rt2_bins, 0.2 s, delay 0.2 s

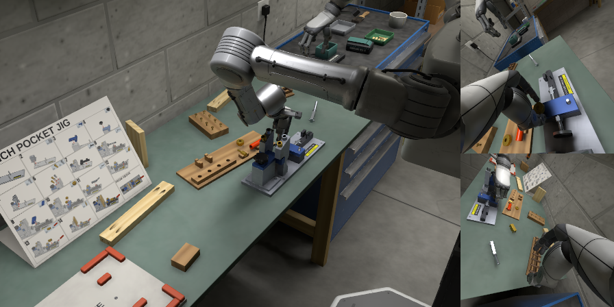R 609 -456 1057, 0 0 -100, 57 82 0, 51, tips 13 17 134, 25 85 136, 7 85 135, -11 44 71. L 526 -68 922, -1 0 -100, -20 98 0, 17, tips 15 -28 134, 16 -75 135, 7 -47 80, -11 -44 71. Base. Camera -52 1103 1806, 45 -67 -59, -83 -55 0

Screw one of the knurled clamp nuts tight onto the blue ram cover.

0 128 128 128 128 128 128 129 128 128 128 128 128 128 128 128 128 128 128 128 129 129 128 127 127 214 214 128 128 128 128 128 128 128 128 128 128 128 128 128 128 128
